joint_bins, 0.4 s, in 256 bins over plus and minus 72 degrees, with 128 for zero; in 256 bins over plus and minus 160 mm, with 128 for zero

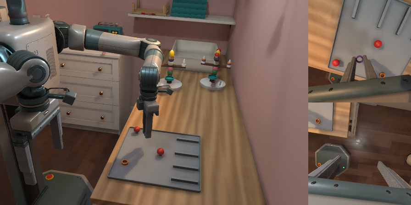R joints 108 86 -87 140 -73 102 -124, 343 -410 226, 0 0 -100, 0 -100 0, 128. L joints 82 18 -89 103 -98 90 -67, 546 1 70, 0 -1 -100, 46 -89 1, 25. Torso joints 633. Base. Camera 686 -894 698, -11 88 -47, 99 16 5

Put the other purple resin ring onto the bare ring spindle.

128 128 128 128 128 128 128 255 131 148 132 134 133 130 120 20 128 128 128 128
